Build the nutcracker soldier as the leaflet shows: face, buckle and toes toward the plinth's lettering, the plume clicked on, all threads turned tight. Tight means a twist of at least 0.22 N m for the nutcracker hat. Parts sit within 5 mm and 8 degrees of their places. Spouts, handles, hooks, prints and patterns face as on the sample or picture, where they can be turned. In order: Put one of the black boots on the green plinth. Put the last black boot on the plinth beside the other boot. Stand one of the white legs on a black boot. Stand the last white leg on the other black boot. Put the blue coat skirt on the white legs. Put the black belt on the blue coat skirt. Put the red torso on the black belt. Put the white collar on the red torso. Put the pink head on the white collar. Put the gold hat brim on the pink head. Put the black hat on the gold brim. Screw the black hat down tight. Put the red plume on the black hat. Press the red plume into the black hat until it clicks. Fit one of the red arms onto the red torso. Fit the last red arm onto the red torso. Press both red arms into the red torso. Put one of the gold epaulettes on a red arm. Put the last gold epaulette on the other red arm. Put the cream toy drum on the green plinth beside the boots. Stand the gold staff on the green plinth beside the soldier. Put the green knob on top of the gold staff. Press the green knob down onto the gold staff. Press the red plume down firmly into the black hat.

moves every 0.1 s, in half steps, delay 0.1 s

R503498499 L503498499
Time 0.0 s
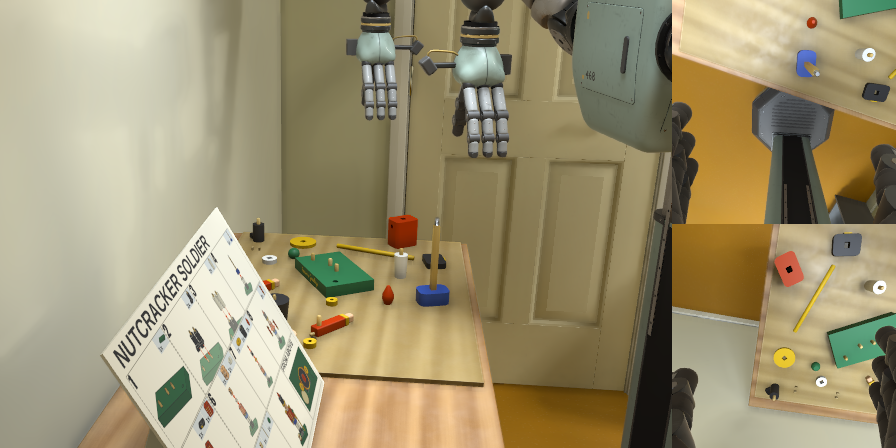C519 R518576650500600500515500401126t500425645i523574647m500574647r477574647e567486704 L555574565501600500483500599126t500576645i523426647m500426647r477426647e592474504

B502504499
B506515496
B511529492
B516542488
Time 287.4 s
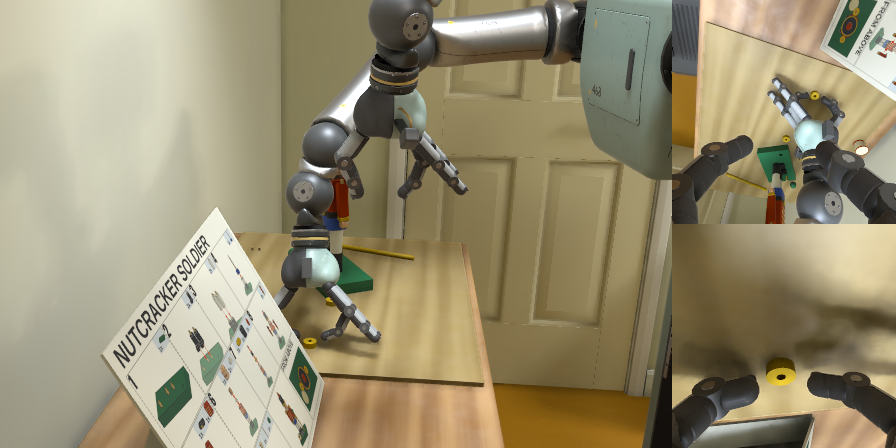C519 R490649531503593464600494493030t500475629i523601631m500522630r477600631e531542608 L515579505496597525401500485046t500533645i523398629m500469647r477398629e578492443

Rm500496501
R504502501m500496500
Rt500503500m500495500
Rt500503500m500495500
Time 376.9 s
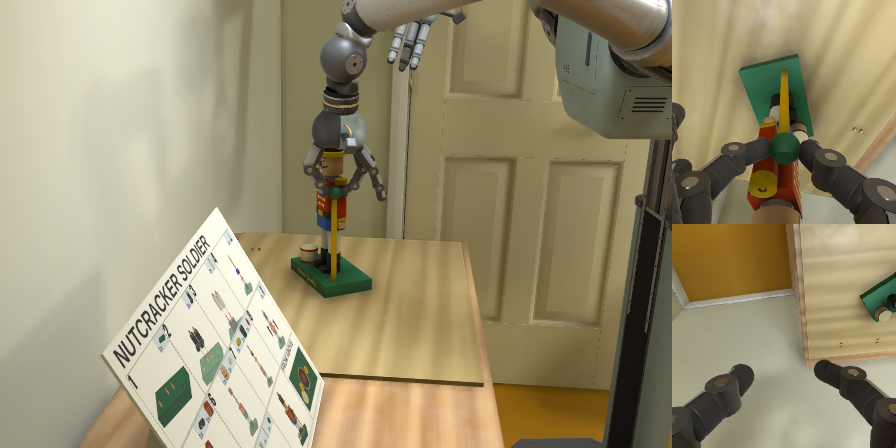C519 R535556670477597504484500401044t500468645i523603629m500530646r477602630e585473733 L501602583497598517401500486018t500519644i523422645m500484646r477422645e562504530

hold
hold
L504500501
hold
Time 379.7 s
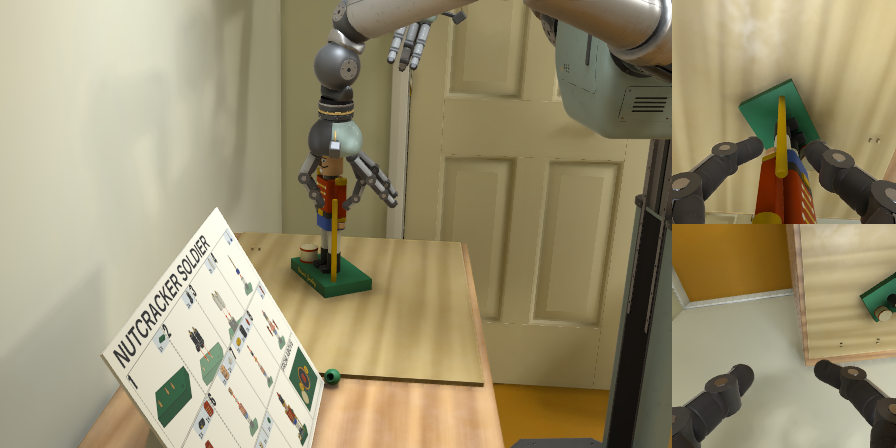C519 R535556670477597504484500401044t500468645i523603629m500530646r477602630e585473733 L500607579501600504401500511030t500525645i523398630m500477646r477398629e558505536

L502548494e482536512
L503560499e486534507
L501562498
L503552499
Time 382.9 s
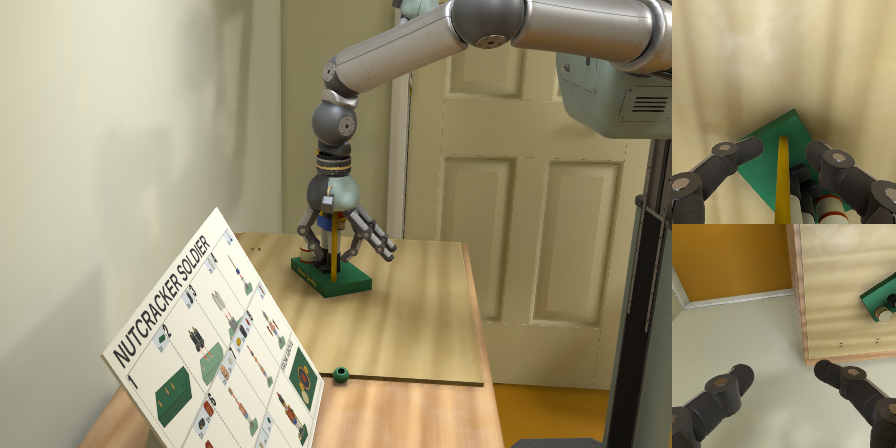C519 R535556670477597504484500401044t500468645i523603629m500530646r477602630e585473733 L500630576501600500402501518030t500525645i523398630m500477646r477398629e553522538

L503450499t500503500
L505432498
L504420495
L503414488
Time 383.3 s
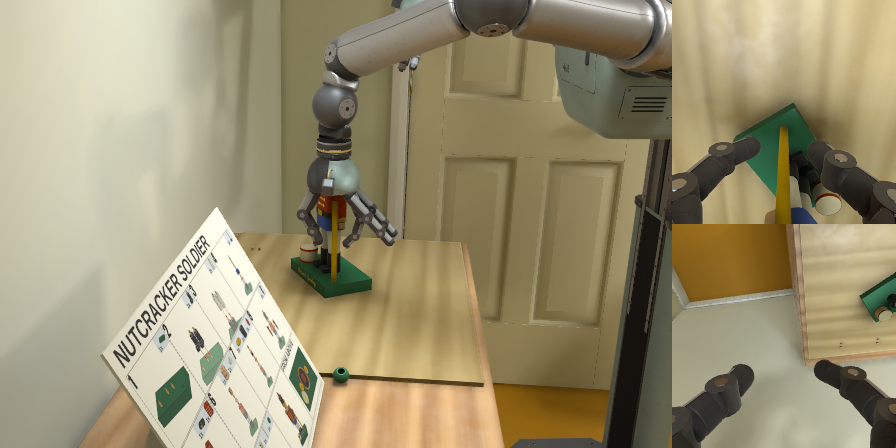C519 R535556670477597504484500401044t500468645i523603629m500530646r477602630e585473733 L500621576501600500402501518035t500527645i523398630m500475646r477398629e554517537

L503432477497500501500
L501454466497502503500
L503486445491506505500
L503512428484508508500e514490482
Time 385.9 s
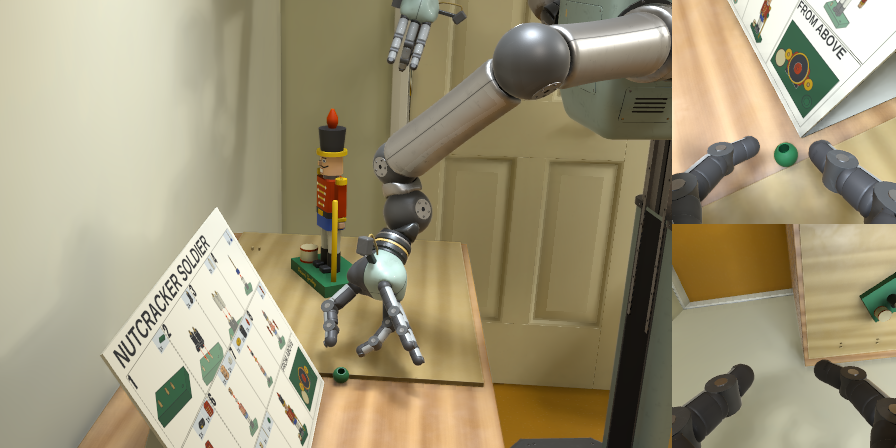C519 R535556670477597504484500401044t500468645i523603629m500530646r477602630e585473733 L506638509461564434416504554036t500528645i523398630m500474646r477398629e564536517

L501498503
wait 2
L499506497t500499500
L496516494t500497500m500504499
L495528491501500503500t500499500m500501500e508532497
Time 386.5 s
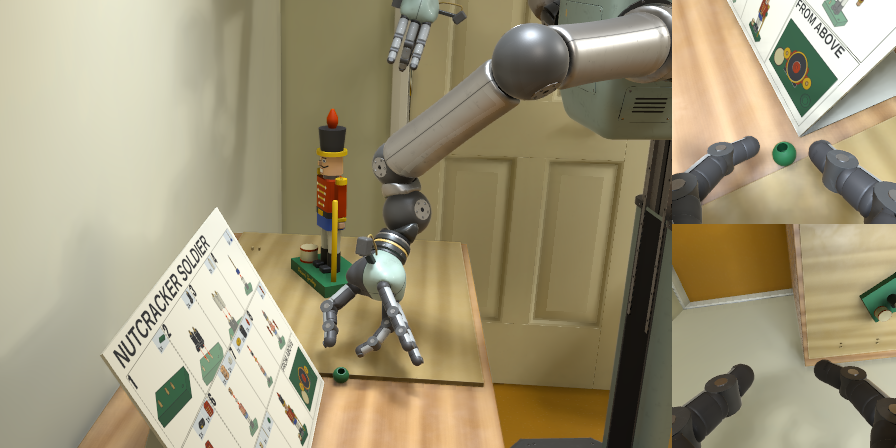C519 R535556670477597504484500401044t500468645i523603629m500530646r477602630e585473733 L506640509461564434416504554036t500528645i523398630m500474646r477398629e564538517

L497534492501498503500t500498500m500504500e509542493
L500532494t500501501m500499501e508540497
L500524500t500499500m500500501e503526499
L502516501t500496500m500503500e502518501
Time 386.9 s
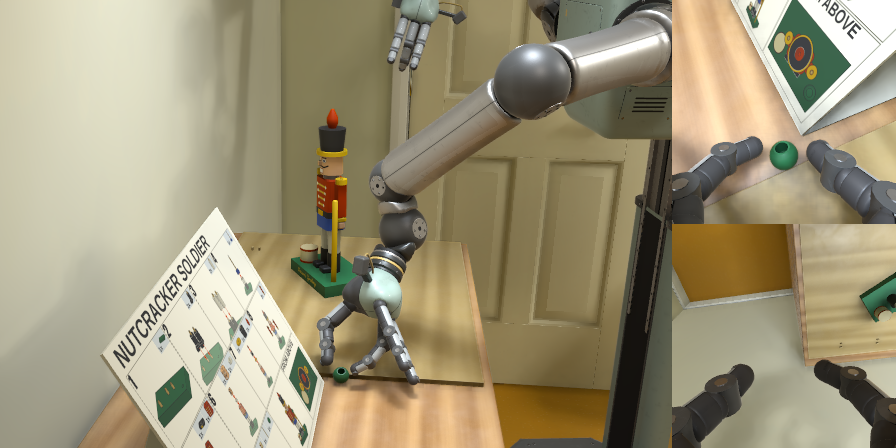C519 R535556670477597504484500401044t500468645i523603629m500530646r477602630e585473733 L505646507461564434415503553032t500526645i523398630m500477646r477398629e565544516

L502508501t500495500m500505500
Lt500495500m500505500
L504502501t500495500m500505500
Lt500495500m500505500
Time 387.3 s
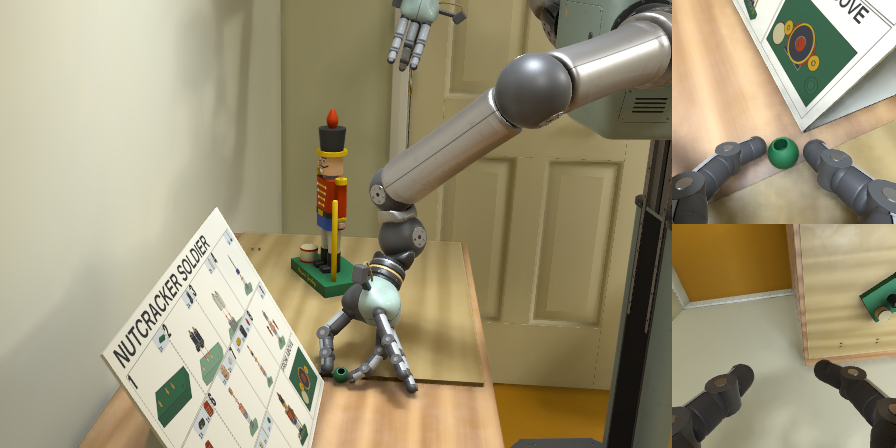C519 R535556670477597504484500401044t500468645i523603629m500530646r477602630e585473733 L504648507461564434415502553026t500523645i523398630m500480647r477398629e566546516

Lt500495500
Lt500498499m500504499
Lt500492497i500502502m500512495r500502502
Lt500487495i500505504m500520491r500505504
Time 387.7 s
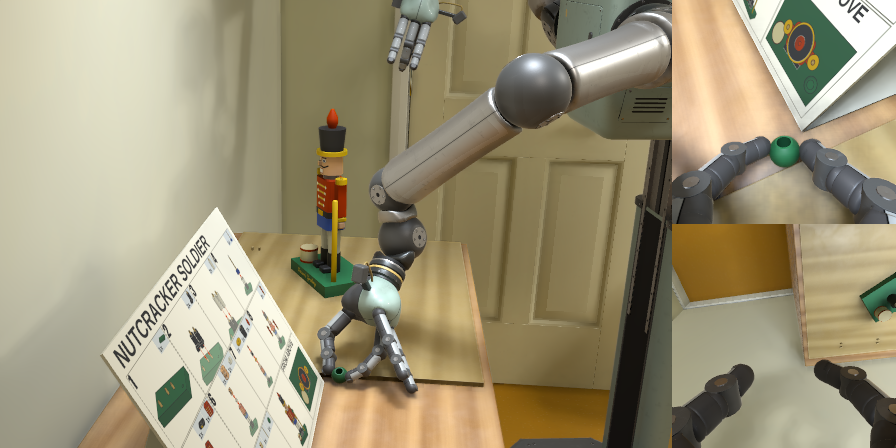C519 R535556670477597504484500401044t500468645i523603629m500530646r477602630e585473733 L504648507461564434415502553020t500521645i523398630m500483647r477398629e565546516

Lt500485494i500508507m500522490r500508506
Lr500507506
Li500506505r500506505
Li500507505r500507505
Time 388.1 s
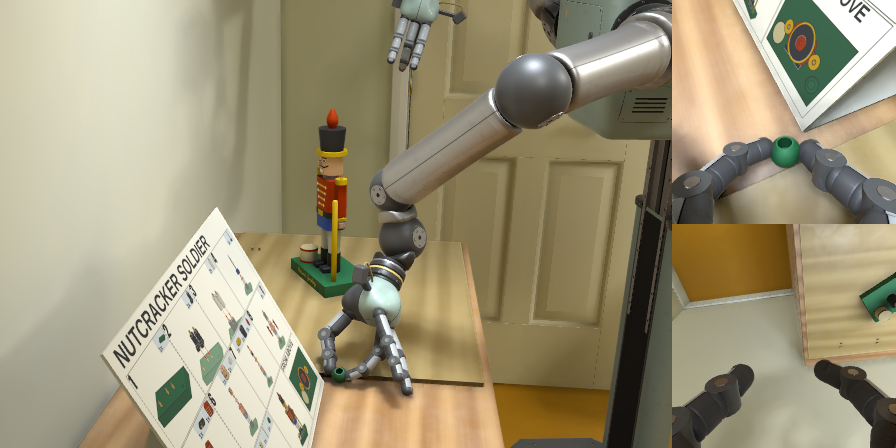C519 R535556670477597504484500401044t500468645i523603629m500530646r477602630e585473733 L504648507461564434415503553017t500519644i523404635m500485646r477404635e566546516

hold
hold
L501496503i500503502r500507504
L501492503
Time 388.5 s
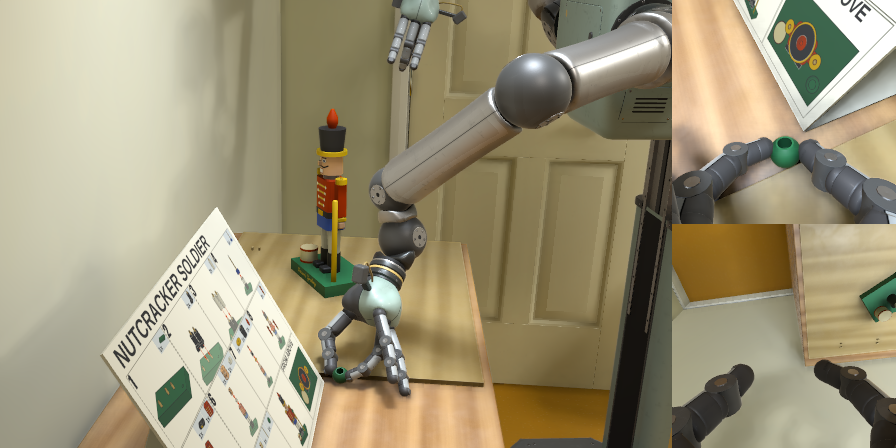C519 R535556670477597504484500401044t500468645i523603629m500530646r477602630e585473733 L505648507461564434415503553017t500519644i523410639m500485646r477407637e565546516

L503486503i500503502r500507504
L504480506i500502501r500507504
L503478508t500490497m500514495r500507504
L503482508t500494498m500508497r500507503
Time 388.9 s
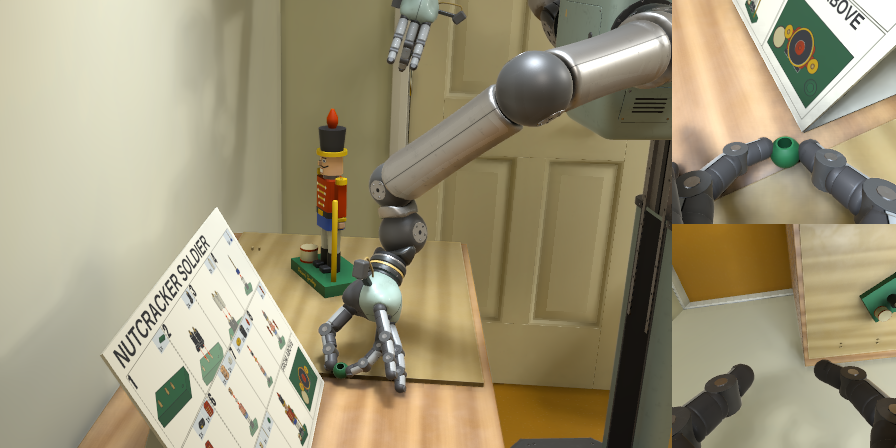C519 R535556670477597504484500401044t500468645i523603629m500530646r477602630e585473733 L505646508461564434415503553017t500519644i523413641m500485646r477415641e566545515

L502488505i500502501
Li500503501
Lr500502501
Li500503501
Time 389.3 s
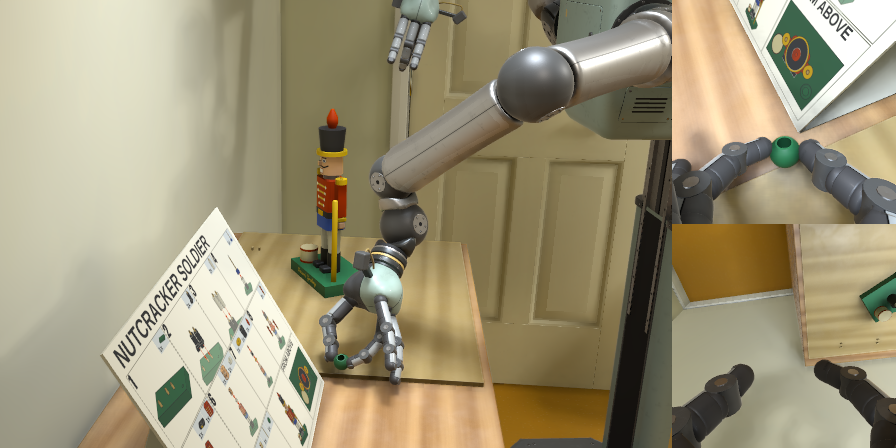C519 R535556670477597504484500401044t500468645i523603629m500530646r477602630e585473733 L505644509461564434415503553018t500519644i523416643m500484646r477422645e566544515

L504498501i500504502
L503490503i500505502
L503482508503500499500
L502470516513500501500
L501460524523500501500
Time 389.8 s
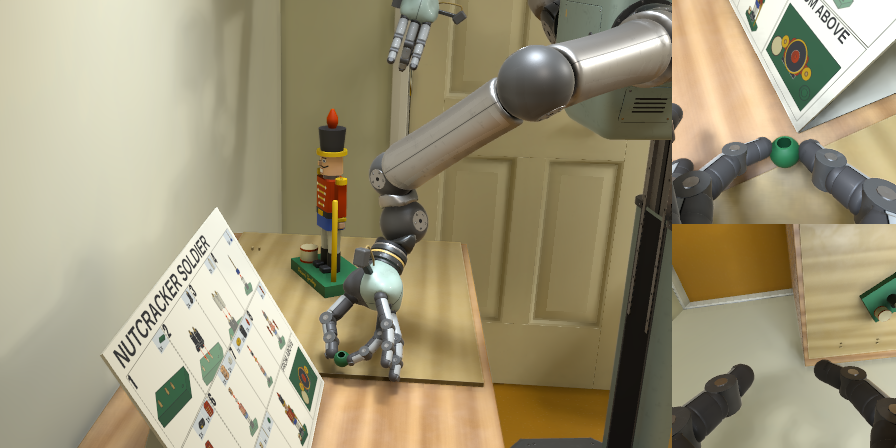C519 R535556670477597504484500401044t500468645i523603629m500530646r477602630e585473733 L505642510461565435415503553018t500519644i523422645m500484646r477423645e566543515

L501454535539502499500
L500456543555502498500
L499460549564500498500t500492498m500512496
L498464553566502496500t500491497m500514495
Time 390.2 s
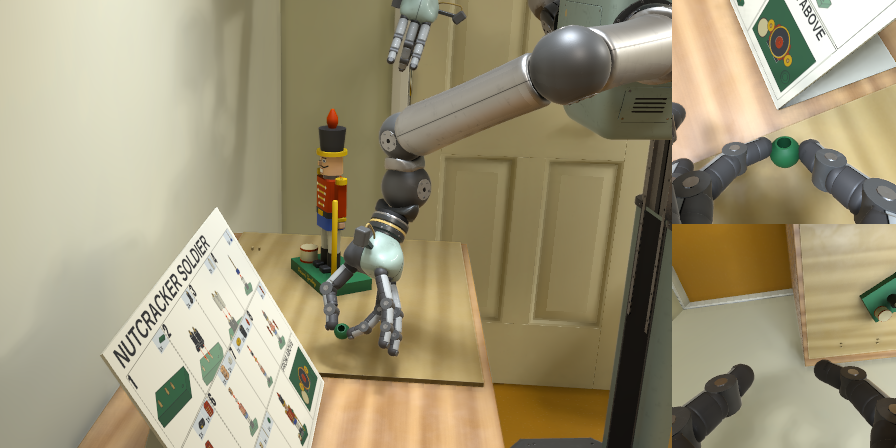C519 R535556670477597504484500401044t500468645i523603629m500530646r477602630e585473733 L505634517461581455415488552018t500519644i523422645m500484646r477423645e576535504

L498466553569502495500t500489496m500516494
L497466555571500494500t500488496m500518493
L497468555569500494500t500486495m500520492e543500474
L498470553569500494500t500486494m500521491
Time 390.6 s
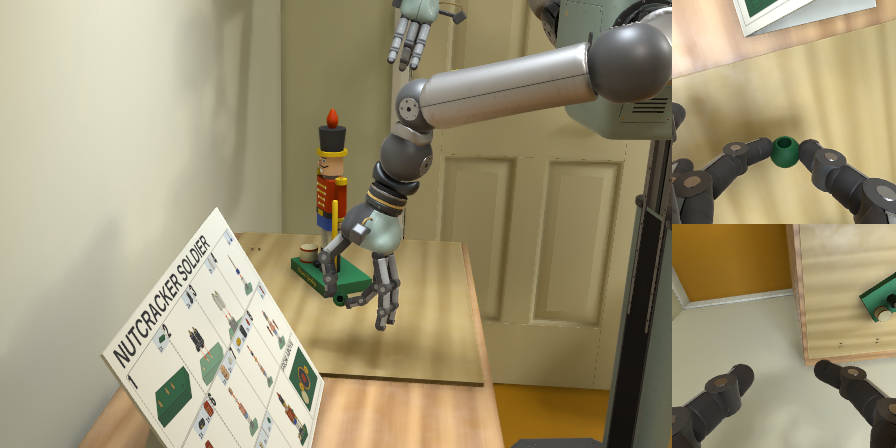C519 R535556669477597504484500401044t500468645i523603629m500530646r477602630e585473733 L504626531465593505414465538017t500519645i523422645m500485646r477423645e592534493

L498468553570500492500t500485494
L499472551568502491500
L498472553569502489500
L500474554569502489500
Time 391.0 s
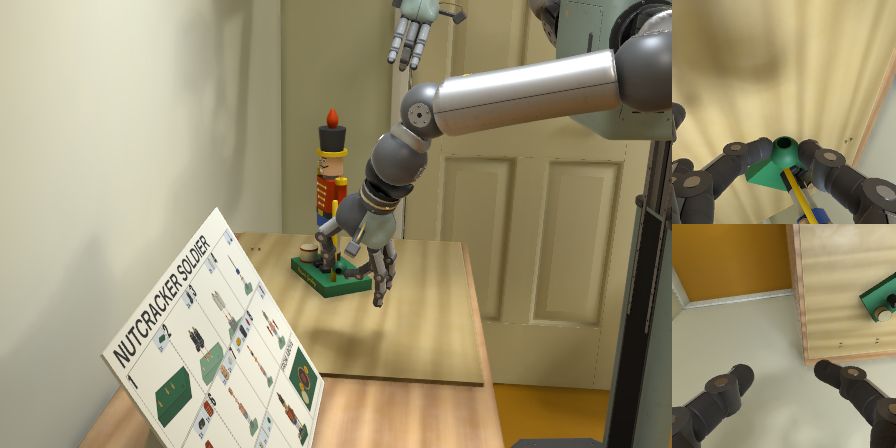C519 R535556669477597504484500401044t500468645i523603629m500530646r477602630e585473733 L503621542469584545412457520016t500519644i523422645m500485646r477423645e595536492

L499476556567504488500
L499476556567504488500
L498476558566504486500
L501478556566506486500
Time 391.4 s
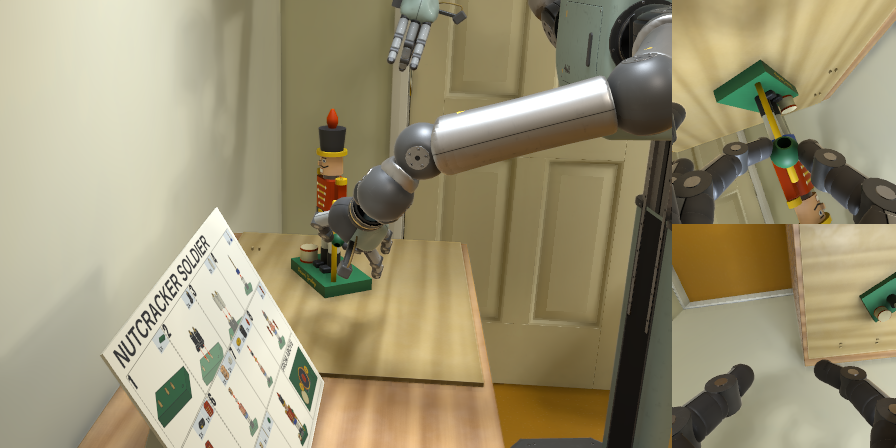C519 R535556669477597504484500401044t500468645i523603629m500530646r477602630e585473733 L502615554476554581408460500016t500519644i523422645m500485646r477423645e594544493

L500478558566508486500
L499480560566508486500
L501480563564508487500
L501482561559508487500
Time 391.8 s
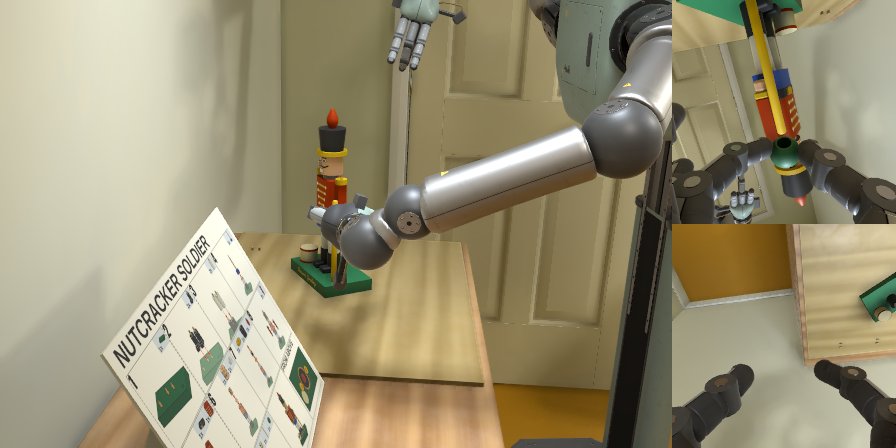C519 R535556669477597504484500401044t500468645i523603629m500530646r477602630e585473733 L502608568485506599404476487016t500519644i523422645m500485646r477423645e589566501

L499484556548508489500
L498488547533504492500
L500490532519502497500t500488496m500518493
L503494520t500493498i500501500m500511496
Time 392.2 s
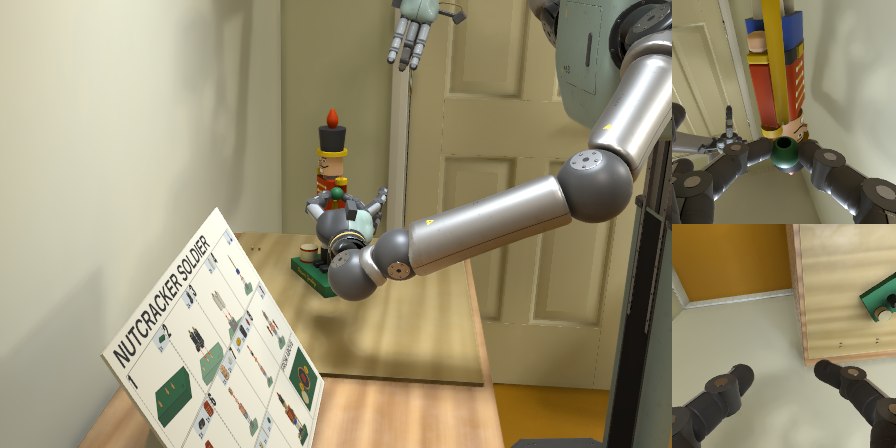C519 R535556670477597504484500401044t500468645i523603629m500530646r477602630e585473733 L501605578489478597402486486016t500519644i523422645m500485646r477423645e587578509

L503494510502500501500t500494498m500509497
hold
Li500499500
hold
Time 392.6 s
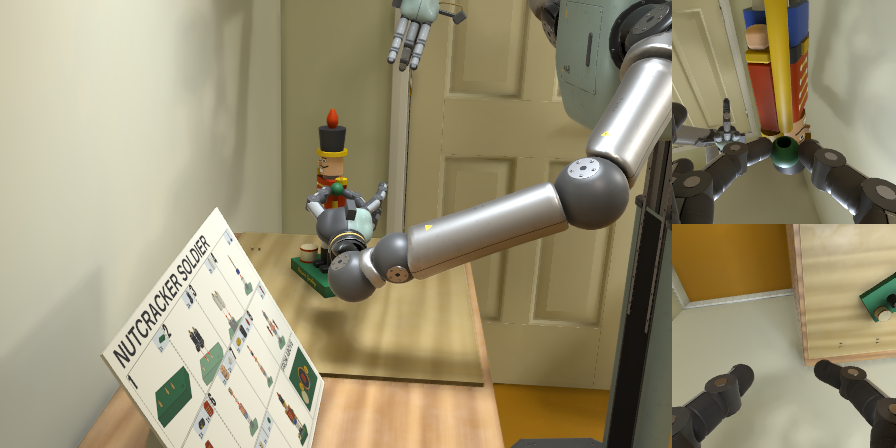C519 R535556670477597504484500401044t500468645i523603629m500530646r477602630e585473733 L501604580489474596402487486018t500519645i523423645m500484646r477423645e587580511

hold
L499500502
L499504502t500494498m500509497r500499499
L501506503
L501508503
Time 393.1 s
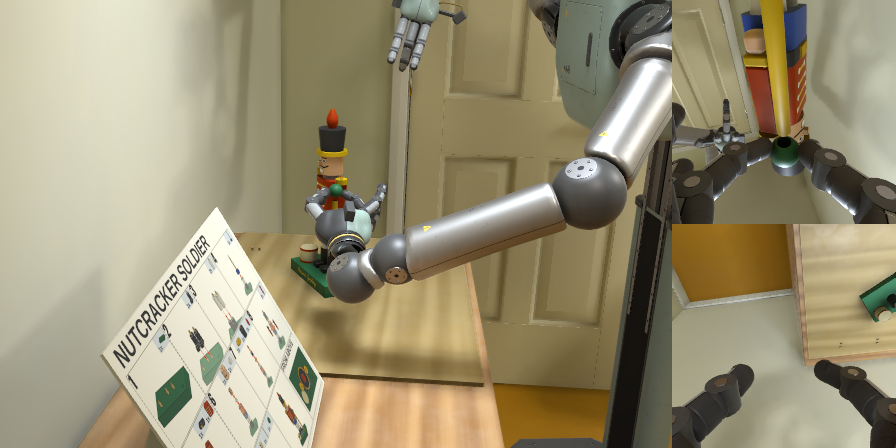C519 R535556670477597504484500401044t500468645i523603629m500530646r477602630e585473733 L501605581489474596402487486018t500519645i523422645m500484647r477423645e587580511

L501508503
L501504503
Li500499500r500499500
L502498501
